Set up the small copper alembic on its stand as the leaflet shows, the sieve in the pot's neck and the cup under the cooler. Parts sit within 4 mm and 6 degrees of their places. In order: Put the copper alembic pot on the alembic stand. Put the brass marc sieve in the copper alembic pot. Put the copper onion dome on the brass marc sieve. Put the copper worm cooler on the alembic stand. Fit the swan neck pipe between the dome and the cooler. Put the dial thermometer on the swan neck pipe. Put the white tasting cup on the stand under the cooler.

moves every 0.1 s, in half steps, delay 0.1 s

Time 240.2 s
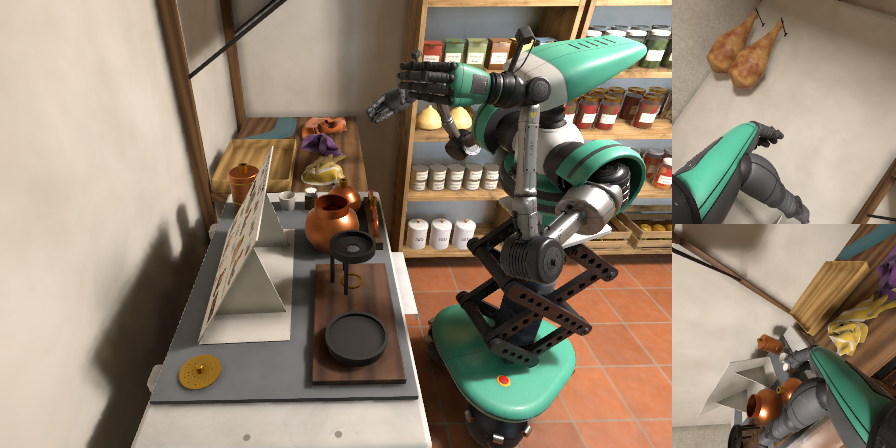C534 R540606577461511408418541540096t515488623i521606624m504606625r487607622l472604602e621661634 L541551464415509552552535578096t515512623i521394624m504394625r487393622l472396602e602634423

hold
B501503497
B503511490
L500500497 B507521480
B510531470
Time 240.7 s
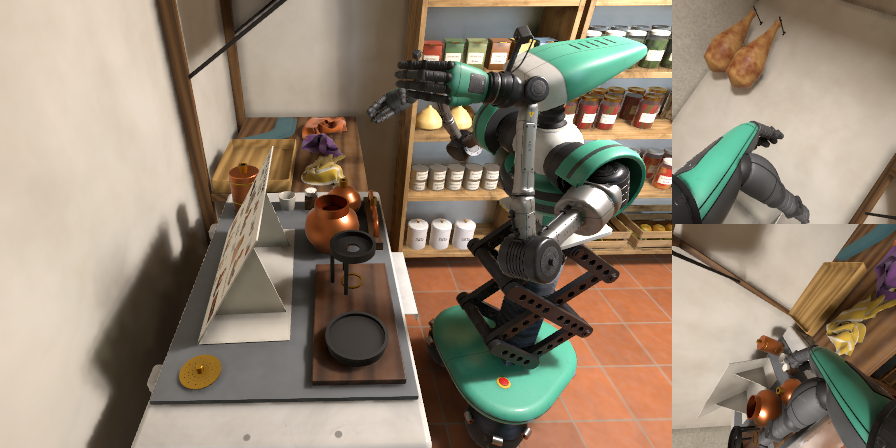C534 R541606578460510409418541541096t515488623i521606624m504606625r487607622l472604602e623661633 L540550464416509553553535577096t515512623i521394624m504394625r487393622l472396602e601634422

B514541461
B517549452
B520556446
B521560441
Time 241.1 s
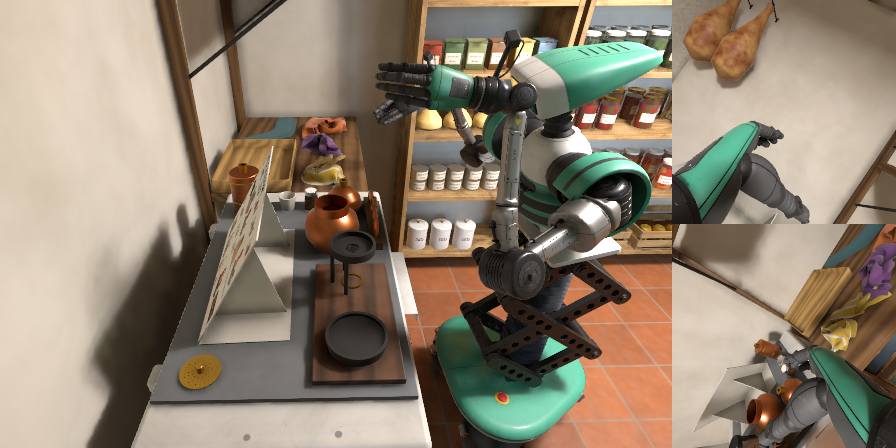C534 R546606572449511415424541551096t515488623i521606624m504606625r487607622l472604602e632661619 L531550460423509563562535570096t515512623i521394624m504394625r487393622l472396602e588634412

B523563438
B523564437
B523564438
B522562440
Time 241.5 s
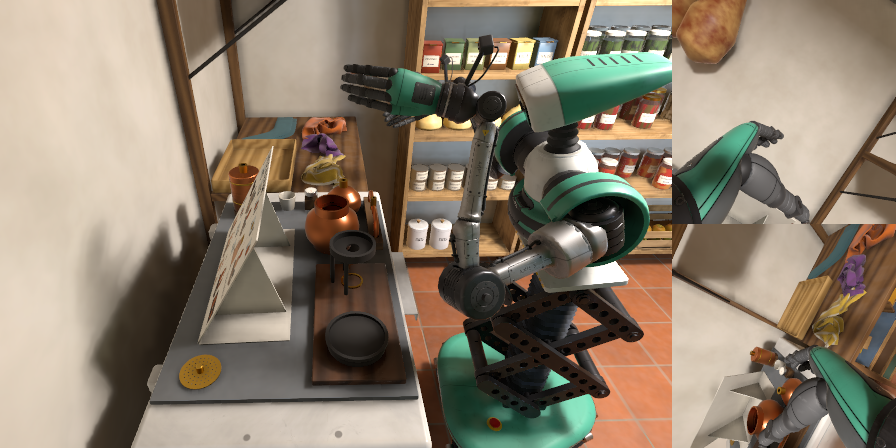C534 R551606564434511425434541564096t515488623i521606624m504606625r487607622l472604602e645661595 L517551456436509576574535558096t515512623i521394624m504394625r487393622l472396602e564634400

B520557445
B517551451
B515543458
B512534467
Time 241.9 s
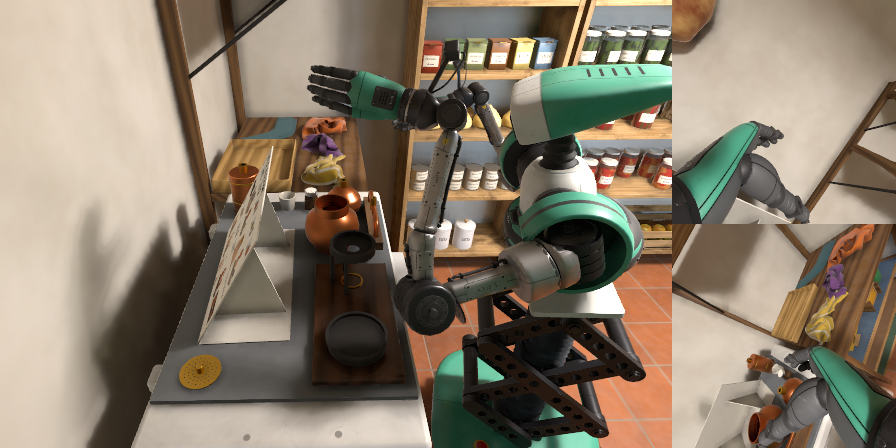C534 R555606556423511437445541573096t515488623i521606624m504606625r487607622l472604602e653661572 L504551455449509585582534546096t515512623i521394624m504394625r487393622l472396602e541634392

B508524477
B504514487
hold
hold
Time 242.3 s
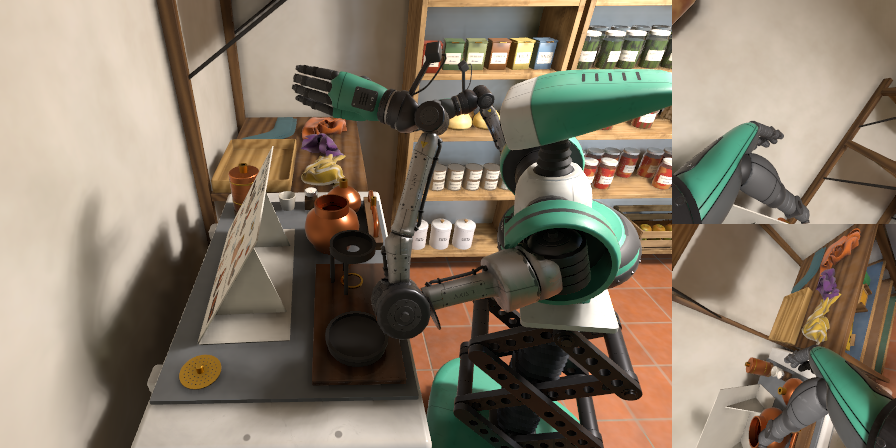C534 R555606553420511441450541576096t515488623i521606624m504606625r487607622l472604602e655661561 L498551455454509588585534541096t515512623i521394624m504394625r487393622l472396602e530634390

hold
hold
hold
hold
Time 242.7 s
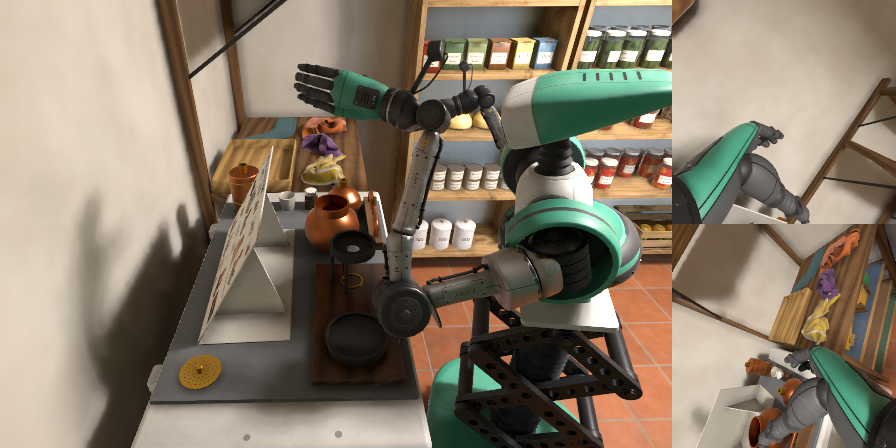C534 R556606554420511441450541576096t515488623i521606624m504606625r487607622l472604602e655661561 L499551456454509588584535541096t515512623i521394624m504394625r487393622l472396602e530634390

hold
hold
hold
Li501500500r500508501l500501501
Li502500500m501500500r500538496l502520507
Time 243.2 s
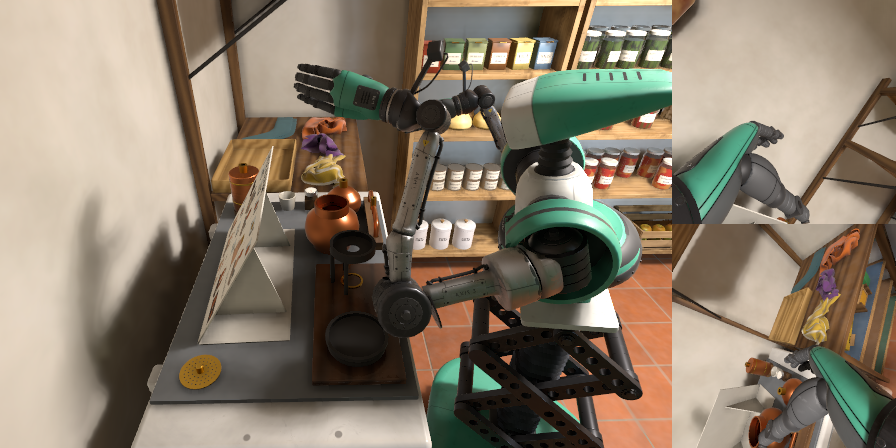C534 R556606554420511441450541576096t515488623i521606624m504606625r487607622l472604602e655661561 L499551456454509588584535541096t515512623i521394624m504394625r487393622l472396602e530634390

Lm502500500r502563471l505552498
Li502500500r502554450l507563471
Lr502527451l505542452
Lr501505473l502513461
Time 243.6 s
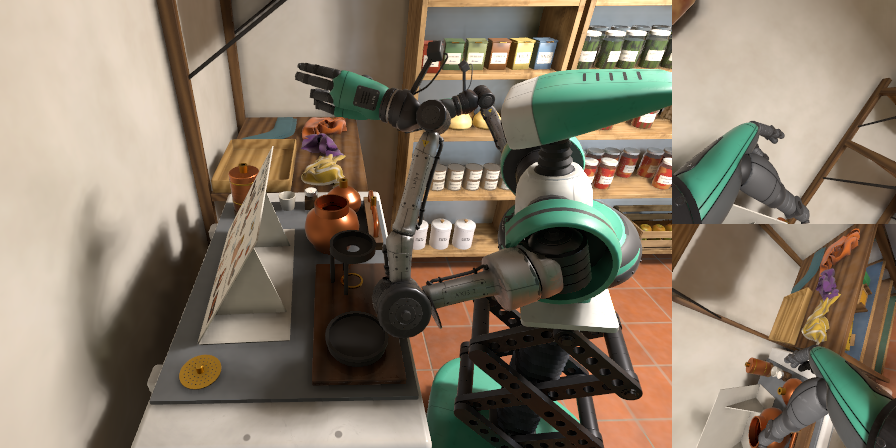C534 R556606554420511441450541576096t515488623i521606624m504606625r487607622l472604602e655661561 L499551455454509588584535541096t515512623i523395624m506394625r489455595l477448600e530634390

Ll500500485
Lr501500498l501500498
L501502502497502502500r500500498l501500498
L501510504494506505500l500499497
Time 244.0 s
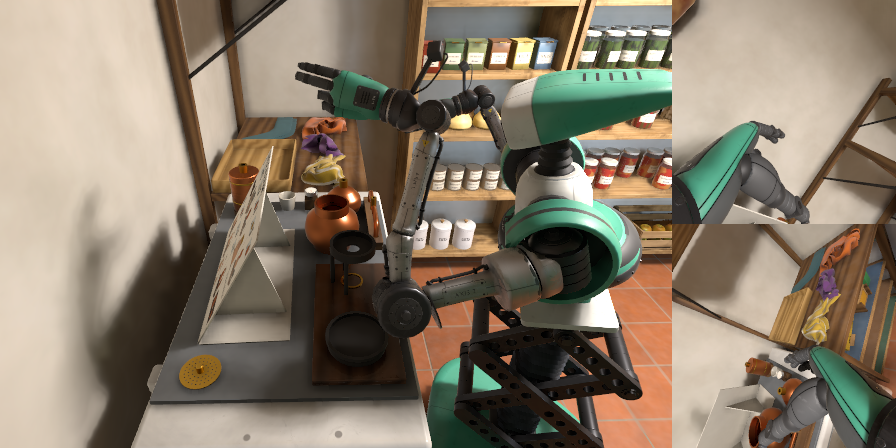C534 R556606554420511441450541576096t515488623i521606624m504606625r487607622l472604602e655661561 L499551455454509588584535541096t515512623i524395624m506394625r490460568l479462563e530634390

L500518507487510509500
L499528513481514514500
L499532516476518518500
L499536516474520519500
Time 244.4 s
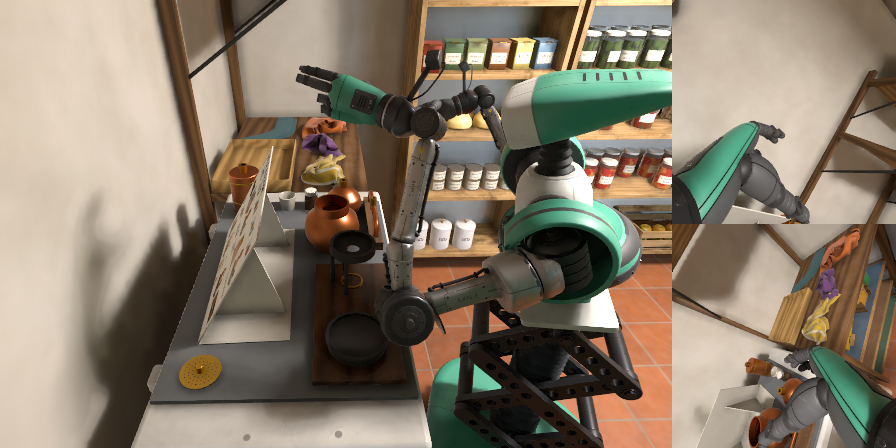C534 R556606554420511441450541576096t515488623i521606624m504606625r487607622l472604602e655661561 L499554457459515590584544532096t515512623i524395624m506394625r490460566l478461560e532637386

L500536517472520520500
L498536518472520520500
L498536518474520519500
L501536519474520519500
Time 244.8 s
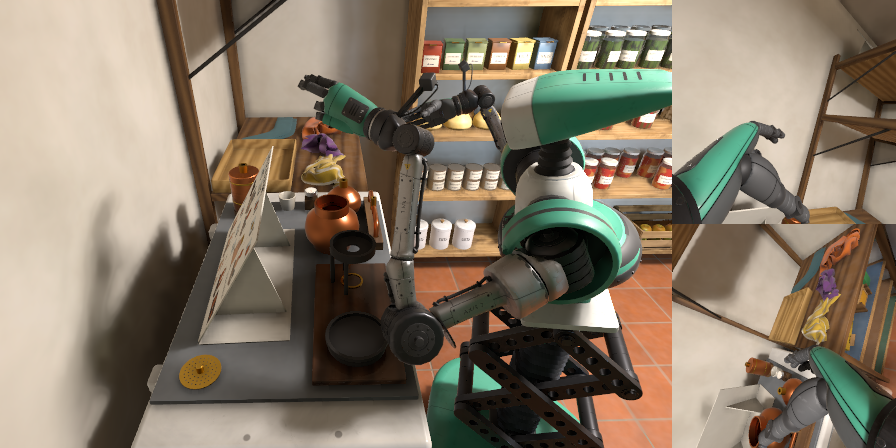C534 R556606554420511441450541576096t515488623i521606624m504606625r487607622l472604602e655661561 L499563461468528591580560510096t515512623i524395624m506394625r490460566l478461560e535641380

L501536519474520519500
L501536519474522519500
L501536519472522520500
L501536519474520522500
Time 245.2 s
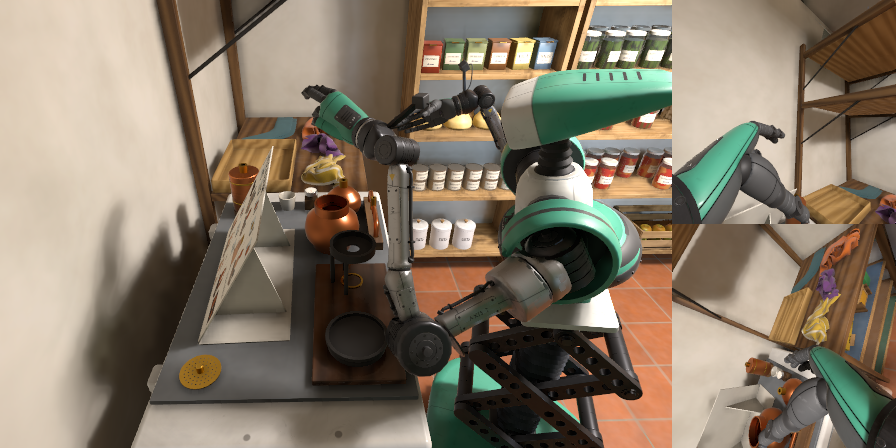C534 R556606554420511441450541576096t515488623i521606624m504606625r487607622l472604602e655661561 L500571465477541588570570486096t515512623i524395624m506394625r490460566l478461560e537642375

L500536520474520522500
L500536520474520519500
L501534519474520519500
L502536520472520520500
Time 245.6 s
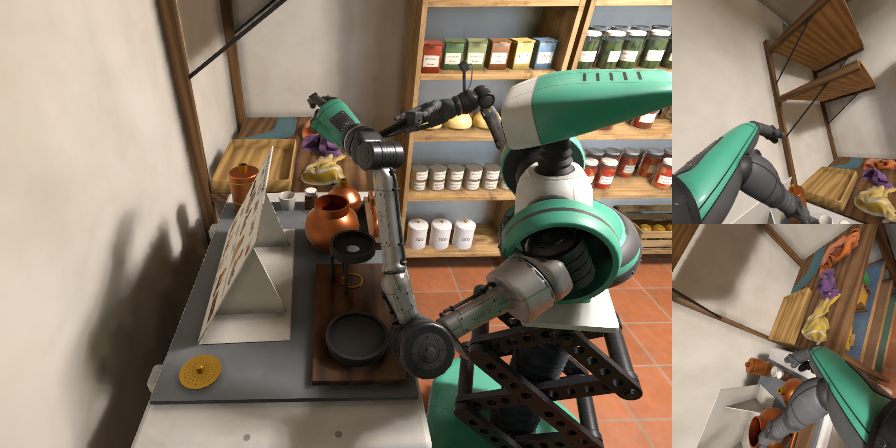C534 R556606554420511441450541576096t515488623i521606624m504606625r487607622l472604602e655661561 L500579469482555582556574462096t515512623i524395624m506394625r490460566l478461560e537641373

L502536520472520520500
L502536520474520519500
L502536520474520519500
L502536520472520520500
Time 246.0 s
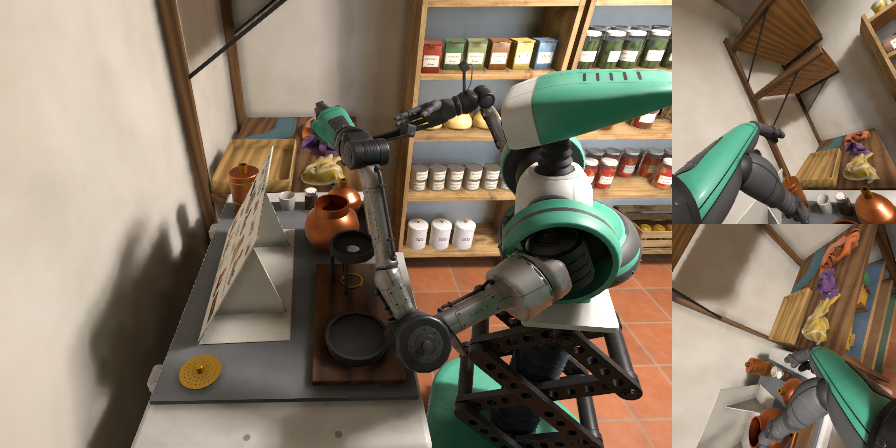C534 R556606554420511441450541576096t515488623i521606624m504606625r487607622l472604602e655661561 L500588473484568572538571441096t515512623i524395624m506394625r490460566l478461560e536639375

L502536520472520520500
L502536520474520519500
L502536520474520519500
L502536520472520520500
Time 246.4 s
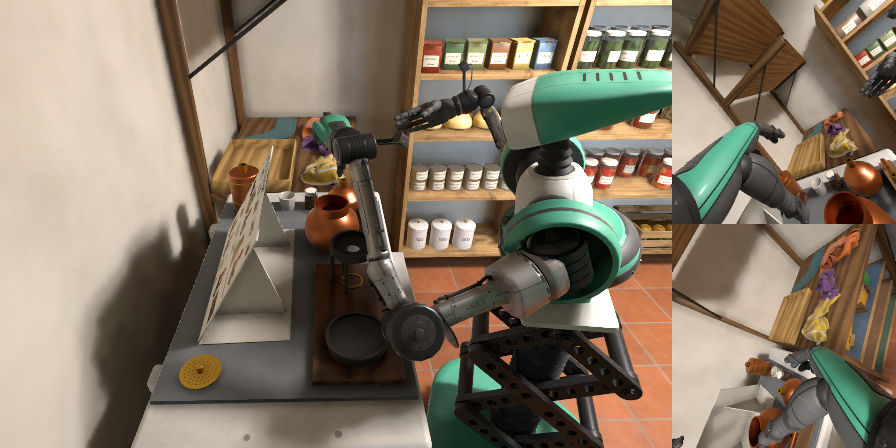C534 R556606554420511441450541576096t515488623i521606624m504606625r487607622l472604602e655661561 L501596477484578560518562424096t515512623i524395624m506394625r490460566l478461560e534636379

L504536522472520520500
L504536522472520520500
L502538520474518519500
L504538522474518519500
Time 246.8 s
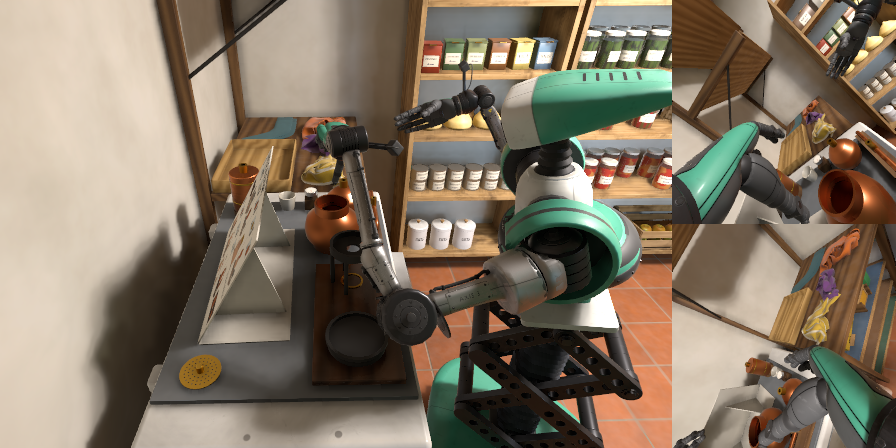C534 R556606554420511441450541576096t515488623i521606624m504606625r487607622l472604602e655661561 L501604481479587546498546411096t515512623i524395624m506394625r490460566l478461560e531633384

L504538522472520520500
L505536521474520522500
L505538521475520520500
L505540521474520519500
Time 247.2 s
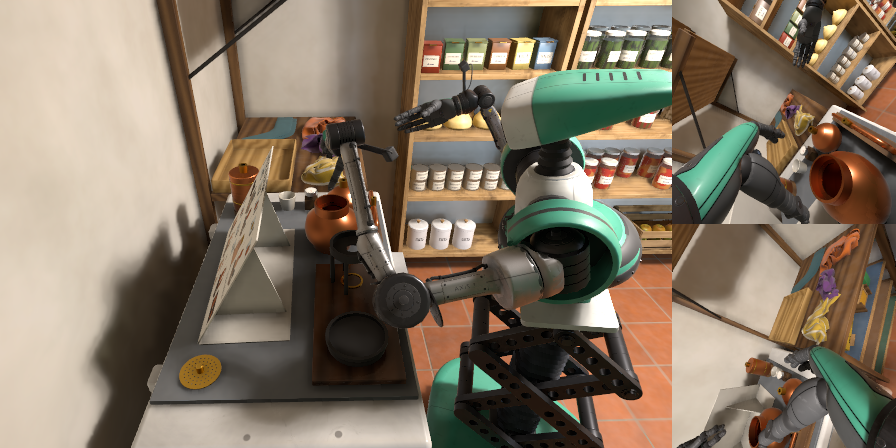C534 R556606554420511441450541576096t515488623i521606624m504606625r487607622l472604602e655661561 L501613485471590532480527406096t515512623i524395624m506394625r490460566l478461560e530630389

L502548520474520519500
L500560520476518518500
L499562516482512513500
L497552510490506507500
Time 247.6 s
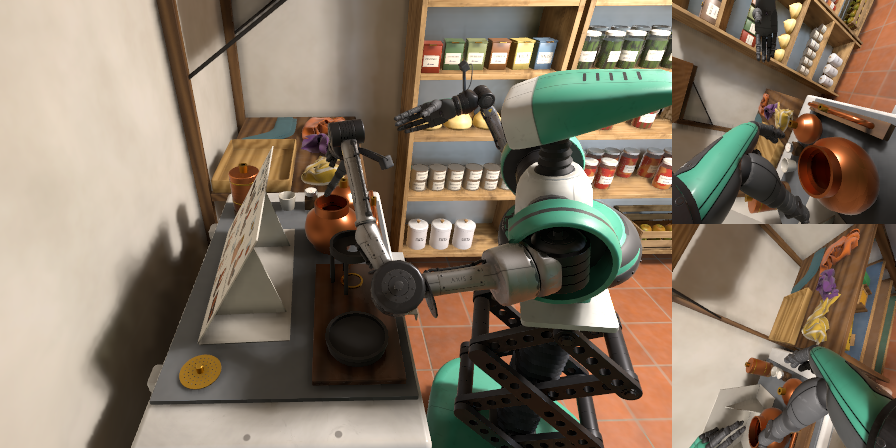C534 R556606554420511441450541576096t515488623i521606624m504606625r487607622l472604602e655661561 L501623489463591520464505407096t515512623i524395624m506394625r490460566l478461560e529629395

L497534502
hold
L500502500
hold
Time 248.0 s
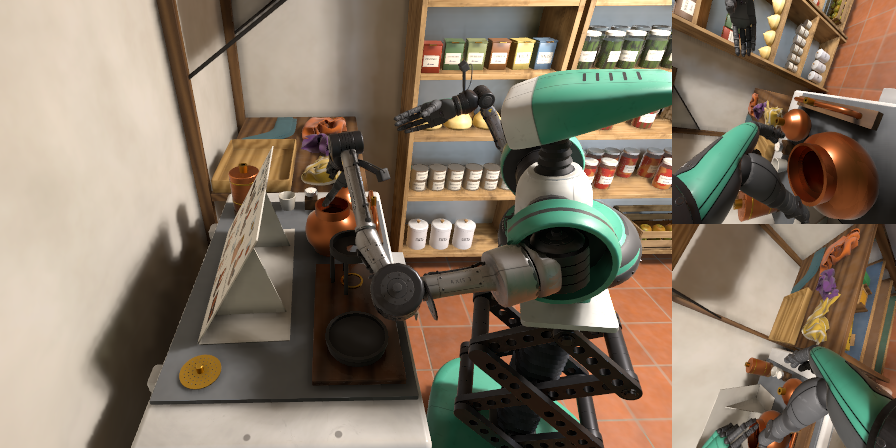C534 R556606554420511441450541576096t515488623i521606624m504606625r487607622l472604602e655661561 L501631491460590517461500408096t515512623i524395624m506394625r490460566l478461560e529631395

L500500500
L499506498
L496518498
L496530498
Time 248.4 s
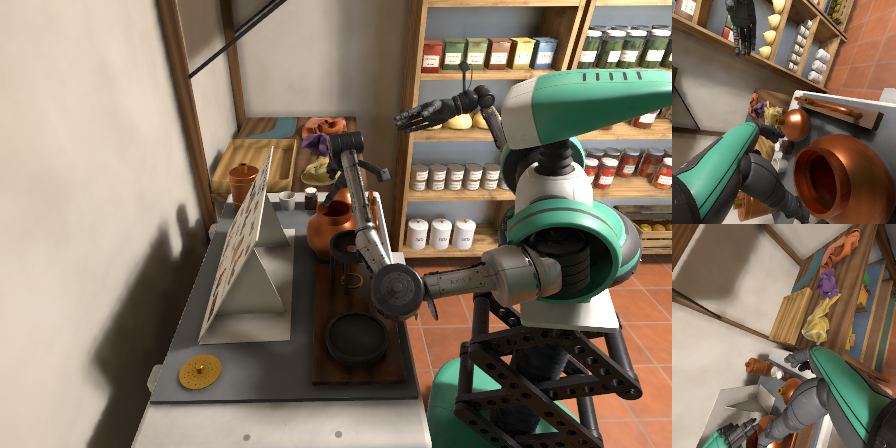C534 R556606554420511441450541576096t515488623i521606624m504606625r487607622l472604602e655661561 L501632491460590517461500408096t515512623i524395624m506394625r490460566l478461560e529632395

L494538499501500502500e505516486
L494538502e505514486
L494532502
L496526501
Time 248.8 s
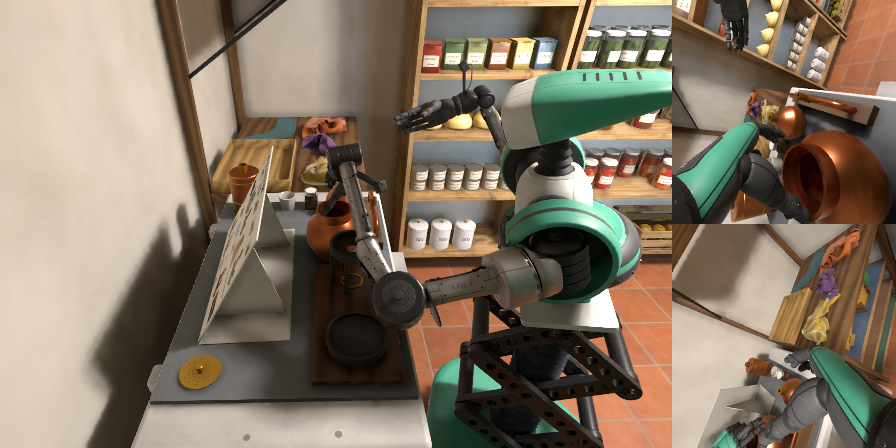C534 R556606554420511441450541576096t515488623i521606624m504606625r487607622l472604602e655661561 L499638491459590517461500408096t513514622i524395624m506394625r490460566l478461560e530635393

L493522500t505495502
L493518500502500496500t508493504
Lt511490505
Lt511488505
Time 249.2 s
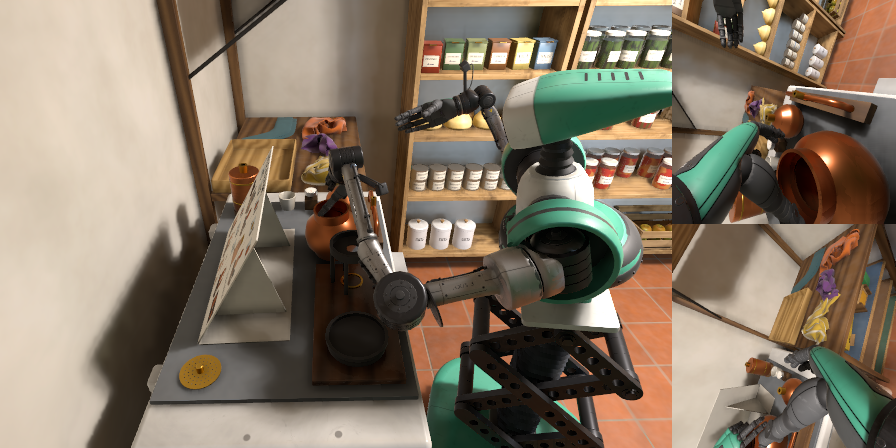C534 R556606554420511441449541576096t515488623i521606624m504606625r487607622l472604602e655661561 L499640491458589516462498408096t507519619i524395624m506394625r490460566l478461560e530635393

Lt514487506
Lt515486506
Lt516485506
Lt516485505
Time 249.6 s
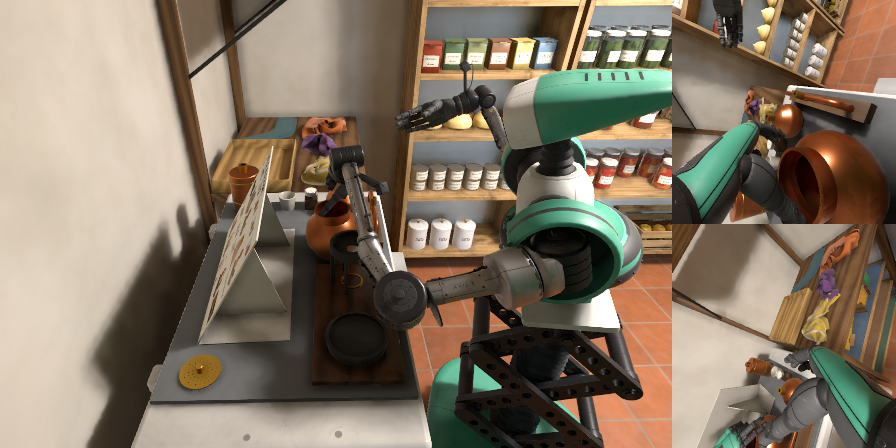C534 R556606554420511441449540576096t515488623i521606624m504606625r487607622l472604602e655661561 L500639491458589515462498408096t510517621i524395624m506394625r490460566l478461560e530635393

Lt516485505
L493518500t516486504
L493504497507502493500t515487504
L498488497509502491500t515487504
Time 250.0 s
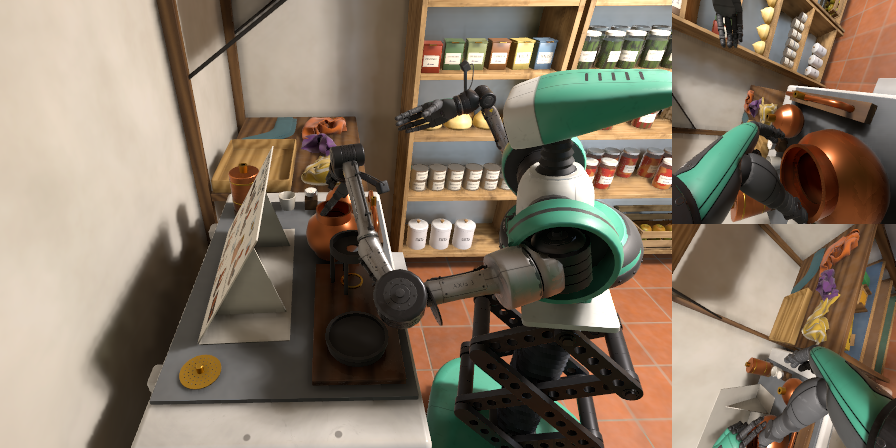C534 R557606554420511441449540576096t515488623i521606624m504606625r487607622l472604602e655661561 L500639491457589515462497408096t513513622i524395624m506394625r490460566l478461560e530634393

L502476496t514488503
L508468497507500493500
L509476499t507493501
Lt502497500
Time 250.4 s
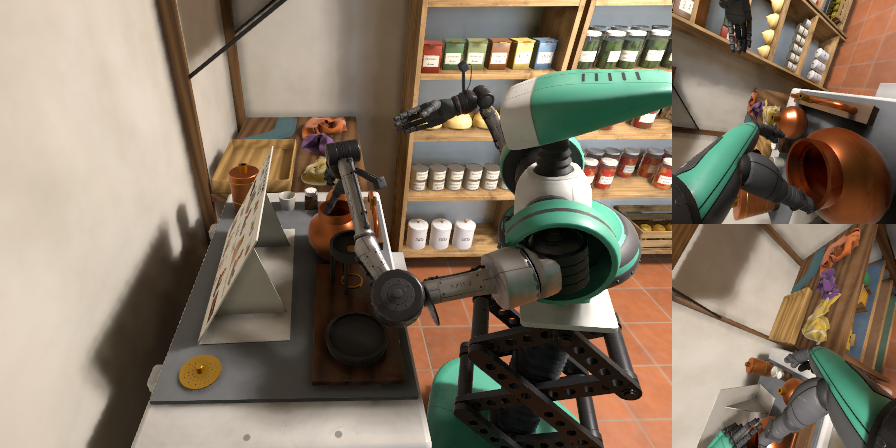C534 R555606554420511441450541576096t515488623i521606624m504606625r487607622l472604602e655661561 L499634490461590518461501408096t526505625i524395624m506394625r490460566l478461560e530633393

Lt491507499
Lt487510498
L500498500t489509498
Lt494505498
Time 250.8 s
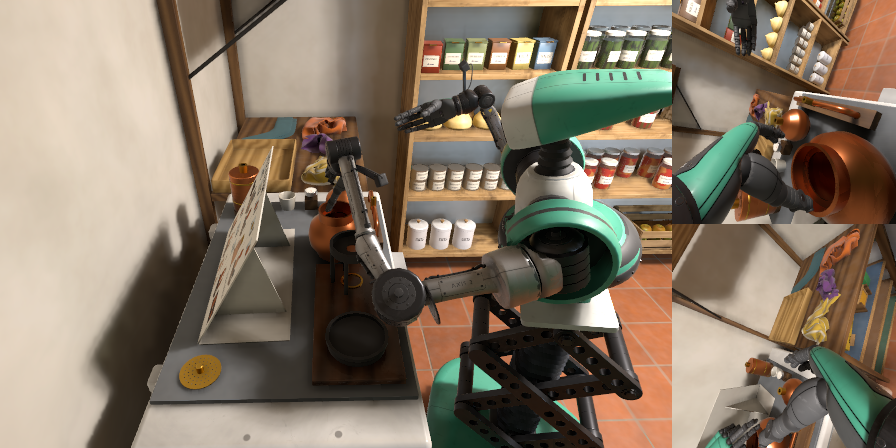C534 R556606554420511441450541576096t515488623i521606624m504606625r487607622l472604602e655661561 L500633490462591519461503408096t521507625i524395624m506394625r490460566l478461560e530633393

hold
L500498500
hold
hold
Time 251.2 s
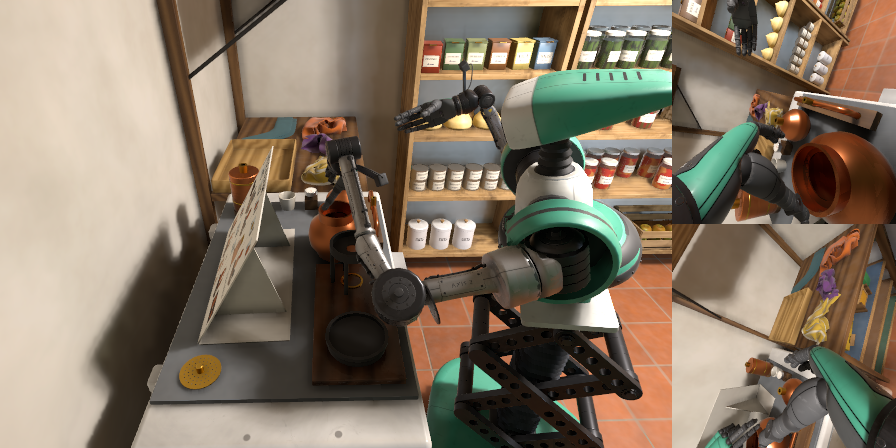C534 R556606554420511441450541576096t515488623i521606624m504606625r487607622l472604602e655661561 L500633490462591519461503408096t515512623i524395624m506394625r490460566l478461560e530633393

hold
L507486490
L514472478498500501500
L520470463498500504500
L520480459497500502500
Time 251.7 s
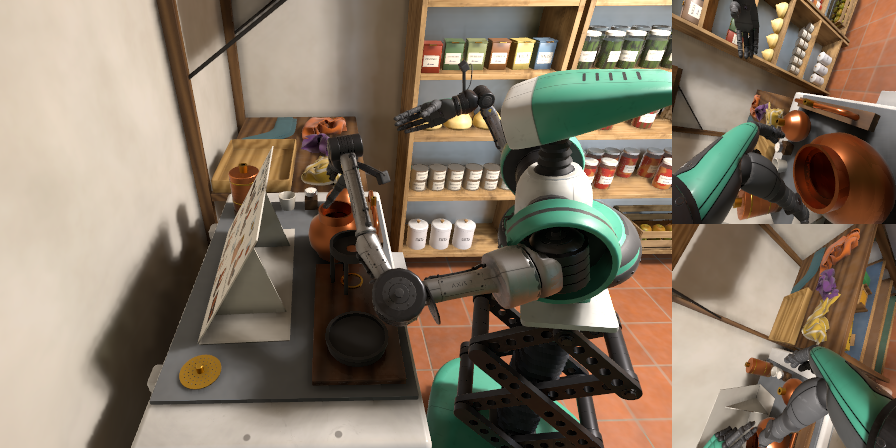C534 R556606554420511441450541576096t515488623i521606624m504606625r487607622l472604602e655661561 L501630488462591518461502408096t515512623i524395624m506394625r490460566l478461560e530632392

L512502472
L503520490
L497522500
hold
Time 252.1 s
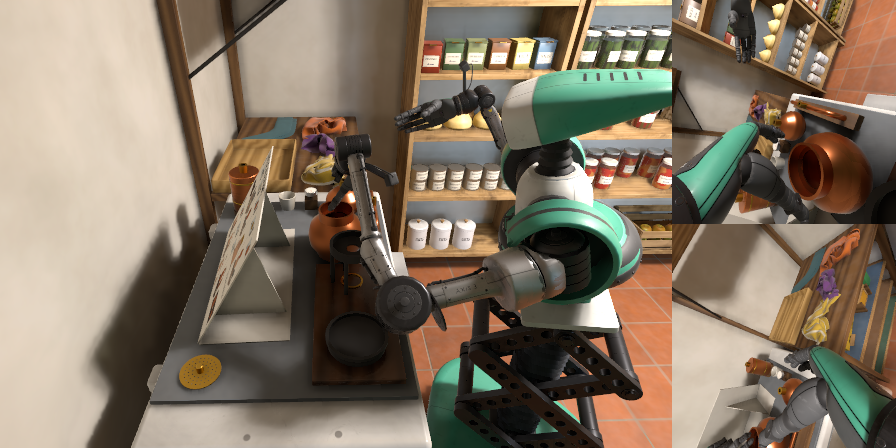C534 R556606554420511441449541576096t515488623i521606624m504606625r487607622l472604602e655661561 L504630482461590517461501408096t515512623i524395624m506394625r490460566l478461560e531632387

hold
hold
L498512501
L495528504498500501500
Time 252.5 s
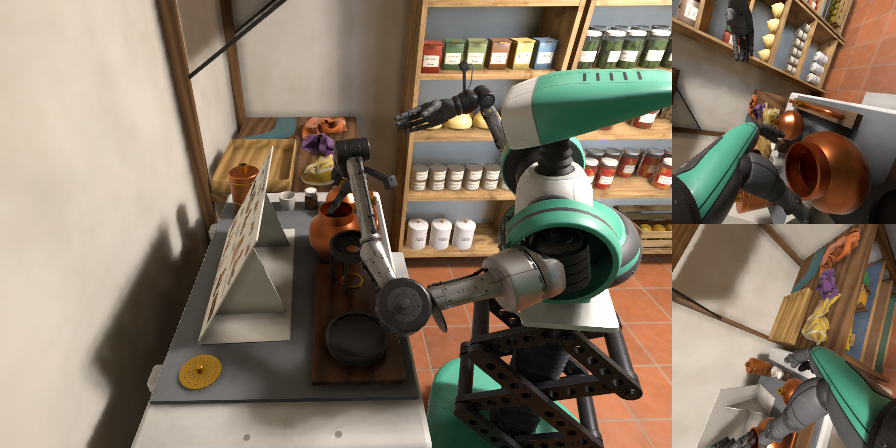C534 R556606554420511441450541576096t515488623i521606624m504606625r487607622l472604602e655661561 L504631482461590517461501408096t515512623i524395624m506394625r490460566l478461560e531633387

L492540503
L492544503
L492538503
L494528502
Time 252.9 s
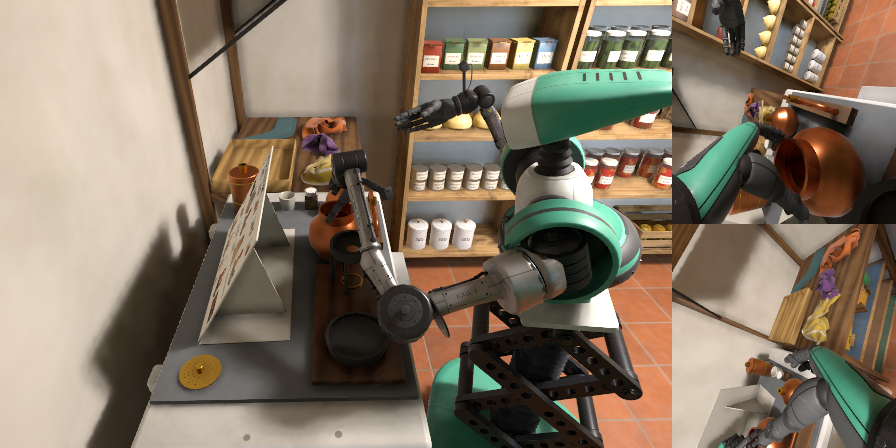C534 R556606554420511441450541576096t515488623i521606624m504606625r487607622l472604602e655661561 L502640483460590516461500408096t515512623i524395624m506394625r490460566l478461560e532636386

L497516500
L500506500
hold
hold
L500502500t501496502i500508501m500505500
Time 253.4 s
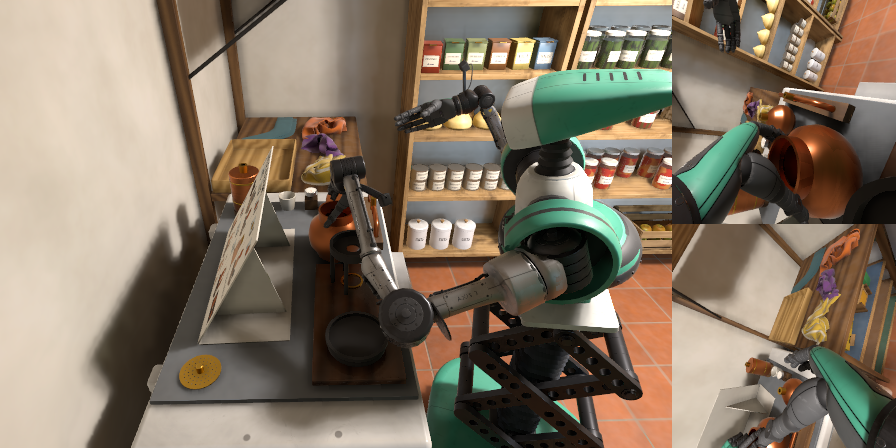C534 R556606554420511441450541576096t515488623i521606624m504606625r487607622l472604602e655661561 L501642483460590516461500408096t514513622i524395624m506394625r490460566l478461560e532638385

hold
L500502500i500507501m500505500
Li500499500m500505500
Lm500505500
Lt501500500m500505500
Lt500494502i500504501m500503500
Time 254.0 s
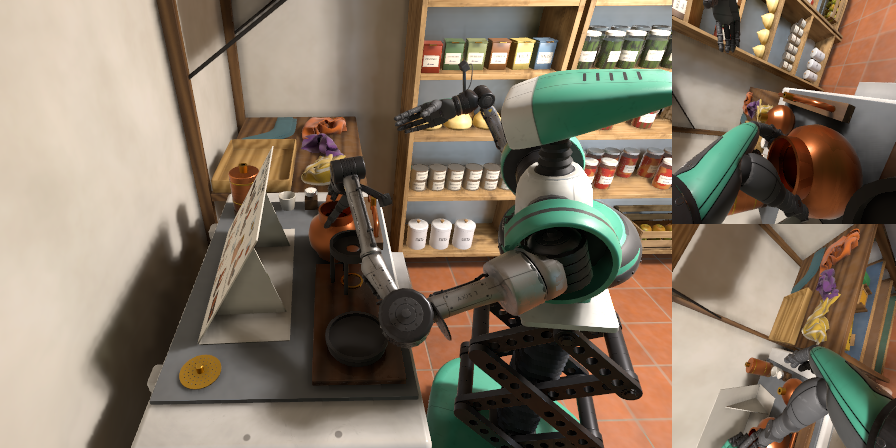C534 R556606554420511441450541576096t515488623i521606624m504606625r487607622l472604602e655661561 L502643483460590516461500408095t515510624i524399625m506402625r490460566l478461560e532638385

Lt500479504i499512502m500510500r500499498l501500498
Lt501464503i499519502m500517499r500500497l501500497
Lt502460502i499520502m500520499r500500497
Lt502461501i499522501m500522498r500500497l501500497
L500498500t502464501i498523501m500523498r500500497
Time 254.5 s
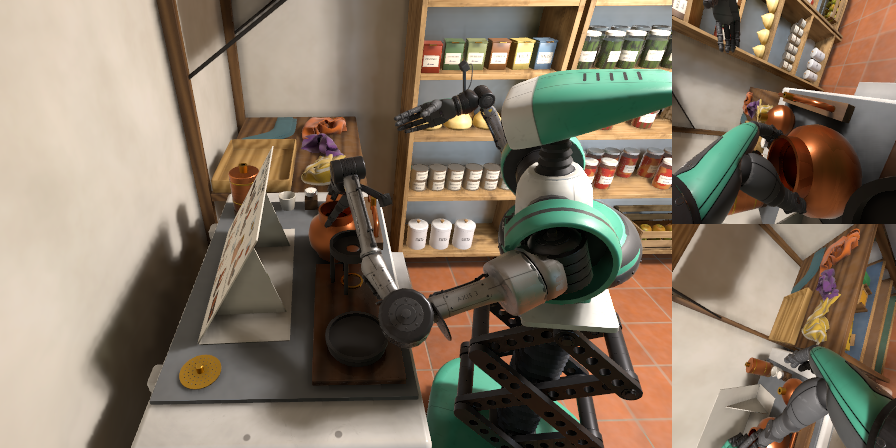C534 R556606554420511441450541576096t515488623i521606624m504606625r487607622l472604602e655661561 L502642483460590516461500408086t514503625i524402626m506403625r490460563l479461557e532638385

L500482500r500500497l501500498
L500462500r500500497l500500498
L509432499503498500500
L518408497503496500500t499464501i498521501m500521498r500499497l500500498
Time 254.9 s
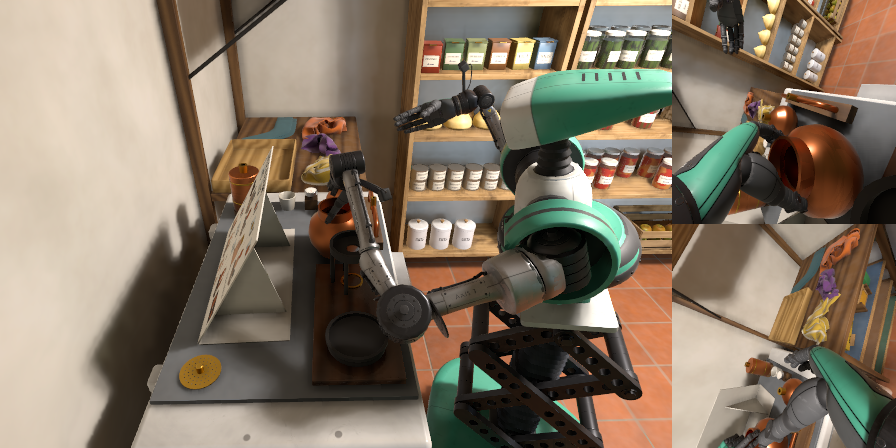C534 R556606554420511441450541576096t515488623i521606624m504606625r487607622l472604602e655661561 L501638483460590516461500408084t516503625i524404626m506404625r490460560l479461554e532637386

L526394496500494500500e486444515
L530388493500492500500l500499498e486436518
L531388495500492500500e488436521
L530390491500492500500r500499499
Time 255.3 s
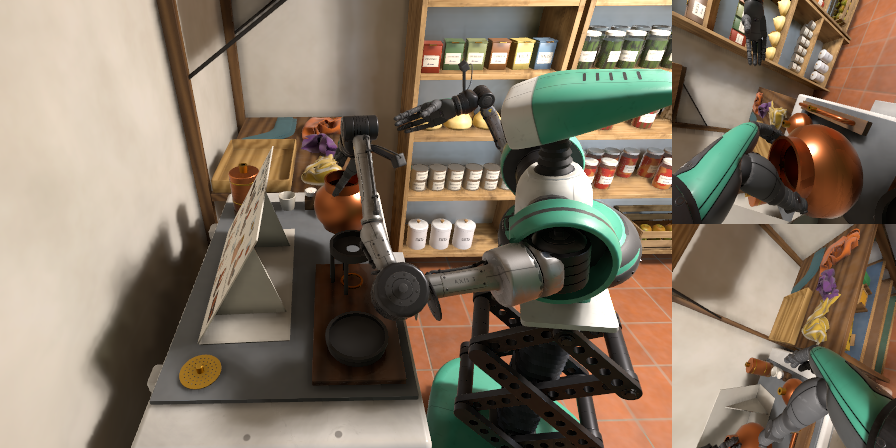C534 R556606554420511441450541576096t515488623i521606624m504606625r487607622l472604602e655661561 L507616482460590515466500406085t516504625i524403626m506404626r490459557l479460552e529626389

L533396474500488500500
L536408454500486500500t499463501r499499499l500499499
L533432427500484500500
L525456405500484500500
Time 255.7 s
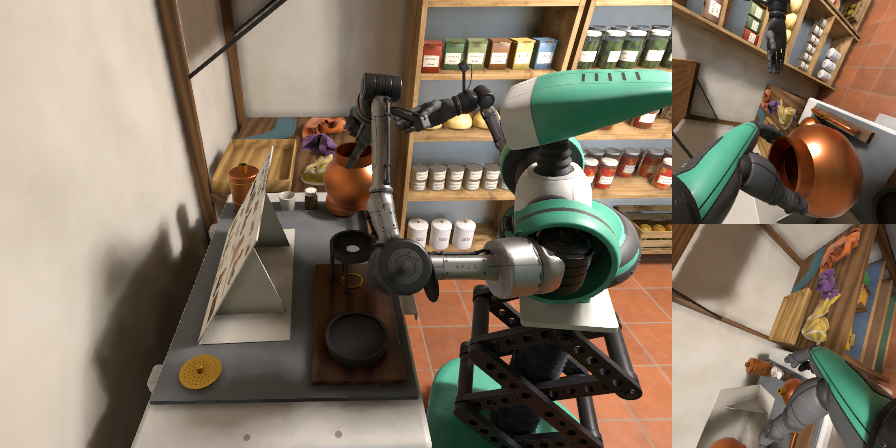C534 R556606554420511441449541576096t515488623i521606624m504606625r487607622l472604602e655661561 L514596475458590511474500403086t516504625i524403626m506404626r490458556l478459551e528614391

L509472393500484500500t498463501r500498499
L496480389499486498500
L486486389499488498500
L485492390497490500500e537502411
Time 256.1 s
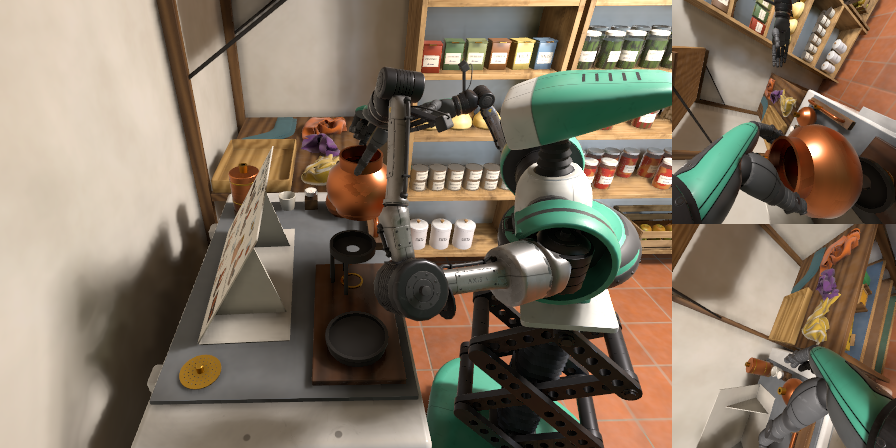C534 R556606554420511441449541576096t515488623i521606624m504606625r487607622l472604602e655661561 L515591452458590507485500401086t515504625i524403626m506403626r490457555l478459551e531613378

L485506390497490500500e551502399
L488520391500490500500e559514401
L493542399500490500500
L496556406499492498500
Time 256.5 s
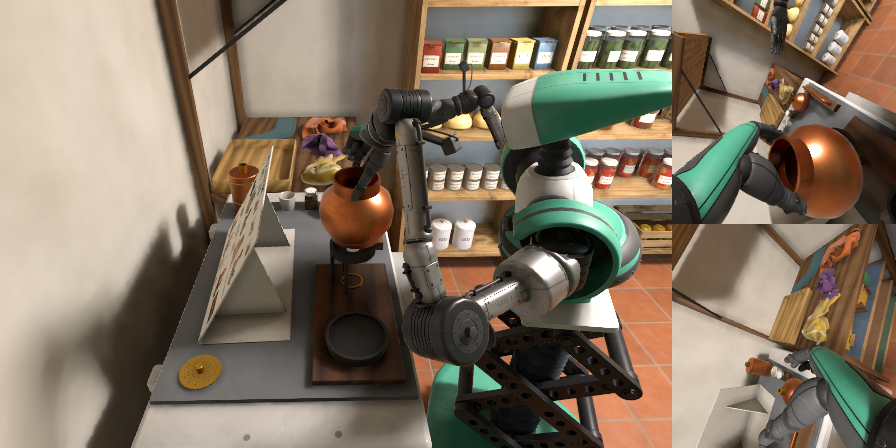C534 R556606554420511441449541576096t515488623i521606624m504606625r487607622l472604602e655661561 L512594429457590504492501400086t514504625i524403626m506403626r490457555l478459551e541615358

L500564418499492498500
L505566428499492498500
L507562438
L506556444498496501500e655410438
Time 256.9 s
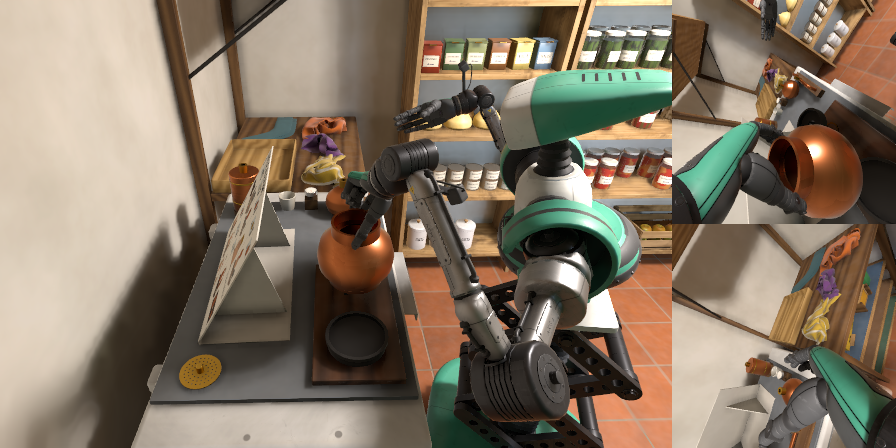C534 R556606554420511441449541576096t515488623i521606624m504606625r487607622l472604602e655661561 L511609413458591501497500400086t514504625i524403626m506403626r490457555l478459551e562618338

L504552448498494501500e636414466
L503554449502494499500e607446484
L502562454502494499500e580470494
L502554469
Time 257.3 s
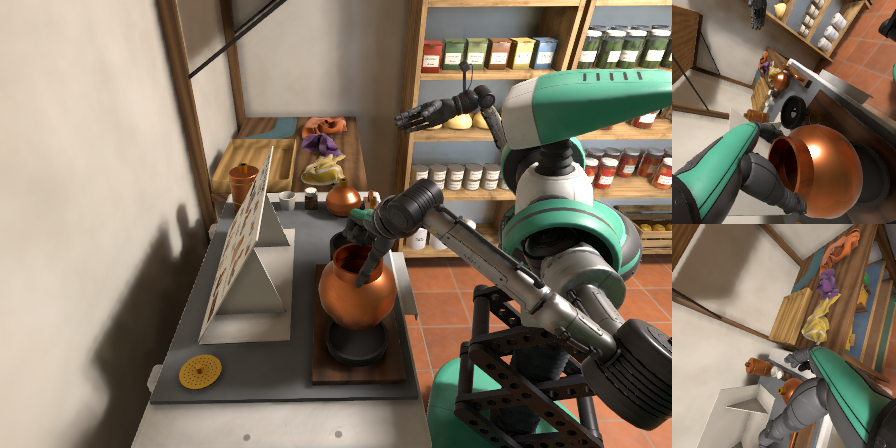C534 R556606554420511441449541576096t515488623i521606624m504606625r487607622l472604602e655661561 L512621402458591500501500400086t514504625i524403626m506403626r490457555l478459551e590602329

L502538486t500464501
L503520498
hold
hold
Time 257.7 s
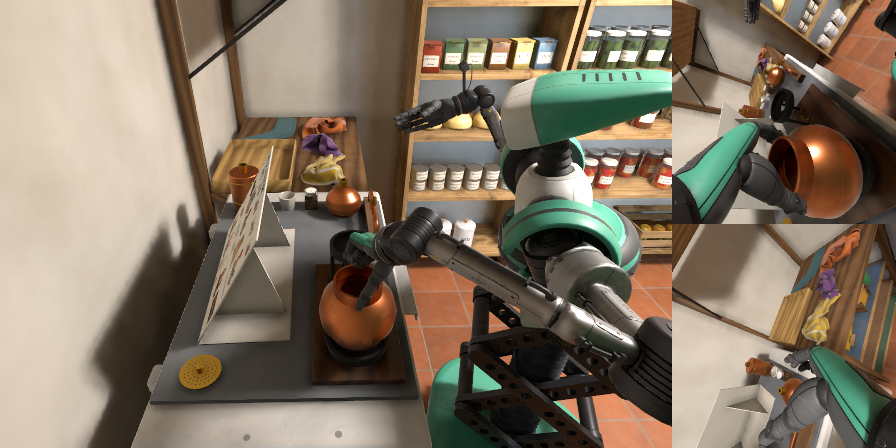C534 R556606554420511441450541576096t515488623i521606624m504606625r487607622l472604602e655661561 L512629399457590499502500400086t514504625i524403626m506403626r490457555l478459551e597600329

L500496500
hold
hold
hold
hold
